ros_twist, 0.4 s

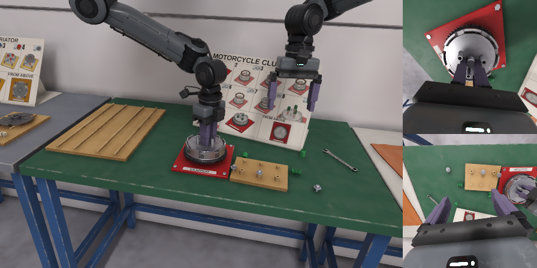R 147 -286 222, -11 -2 -99, -17 99 0, 94. L 173 -66 73, 0 0 -100, 87 -50 0, 20. Base. Camera -579 -187 488, 87 17 -46, 20 -98 3

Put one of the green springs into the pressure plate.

right_twist: {linear: {x: 0.002, y: 0.005, z: -0.008}, angular: {x: 0.00, y: 0.02, z: -0.01}}
right_gripper: {position: 0.094}
left_twist: {linear: {x: 0.000, y: 0.000, z: 0.009}, angular: {x: 0.00, y: 0.00, z: 0.00}}
left_gripper: {position: 0.032}
cmd_vel: {linear: {x: 0.000, y: 0.000}, angular: {z: 0.000}}
